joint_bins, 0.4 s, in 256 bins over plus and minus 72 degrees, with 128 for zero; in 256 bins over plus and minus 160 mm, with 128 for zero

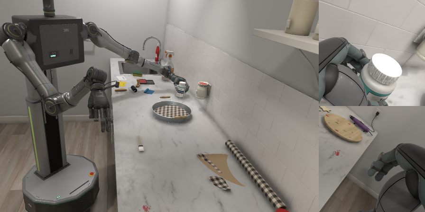R joints 39 -3 98 -37 -96 34, 752 -242 1120, 20 -16 -97, 75 -61 26, 70, tips 18 12 148, 29 100 149, 8 100 149, -12 48 78, -25 47 70. L joints 15 57 33 133 -49 -23, 613 769 985, 56 -67 -50, -77 -64 -1, 54, tips 20 -17 148, 26 -89 149, 5 -90 149, -14 -87 145, -33 -87 130. Torso joints 891. Camera 1440 -909 1667, -48 78 -42, 83 55 8

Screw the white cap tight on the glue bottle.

128 128 128 128 128 128 157 128 128 128 128 128 128 128 128 128 128 128 128 128 128 128 128 128 129 128 128 128 112 129 162 137 129 110 132 128 117 131 128 122 128 128 128 128 128
